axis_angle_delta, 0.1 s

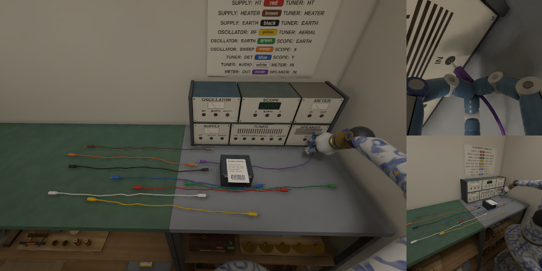R 654 -329 54, 66 5 -75, -75 -5 -66, 0, tips 0 -8 130, 8 2 134, -8 1 134. Base. Head 1 39. Camera 26 153 619, 78 2 -63, 2 -100 0

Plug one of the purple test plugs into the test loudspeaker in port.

position: 0.0 0.0 0.0; gripper: 1.0; thumb: 0.0 1.3 -0.9; index: -2.2 -1.1 -2.2; middle: 2.3 -1.0 -2.2
base: 0.0 0.0 0.0
head: 0.0 0.1
